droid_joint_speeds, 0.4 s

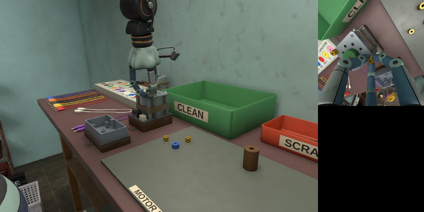R joints -14 21 112 7 32 168, 459 143 122, 13 13 -98, -93 -33 -17, 9, tips 0 -14 148, 11 6 147, -9 6 146. Torso joints 288. Base. Camera 93 -427 300, 55 77 -31, 80 -59 -5

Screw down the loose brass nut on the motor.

[0.06, -0.06, 0.15, 0.34, -0.22, -2.22, 0.80, 0.000, -0.025, -0.002, 0.024, 0.014, -0.003, -0.026, 0.014, 0.000, 0.000, 0.000, 0.000, 0.000]
